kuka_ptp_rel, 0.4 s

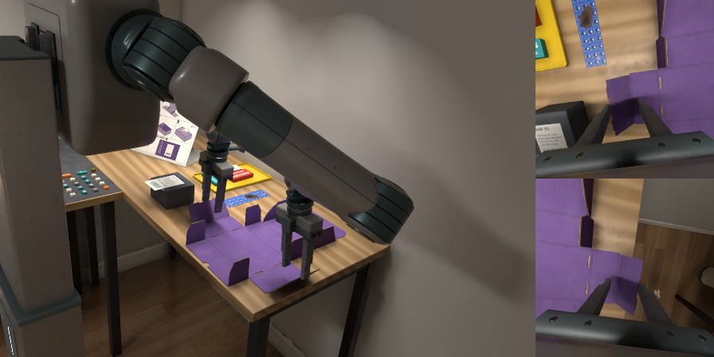R joints 51 44 -88 113 51 -83 74, 455 -236 64, 1 -9 -100, -2 -100 9, 63. L joints 74 31 -120 110 60 -66 90, 460 173 65, 0 9 -100, -1 -100 -9, 64. Torso joints 927. Base. Camera -283 -891 766, 62 67 -42, 76 -64 10

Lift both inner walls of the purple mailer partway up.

R: PTP_REL {A1 -1.51, A2 6.98, A3 2.00, A4 0.68, A5 2.57, A6 7.51, A7 -5.98}
R: GRIP(62.1)
L: PTP_REL {A1 -0.24, A2 7.79, A3 0.21, A4 2.00, A5 -1.23, A6 5.78, A7 -5.32}
L: GRIP(62.5)
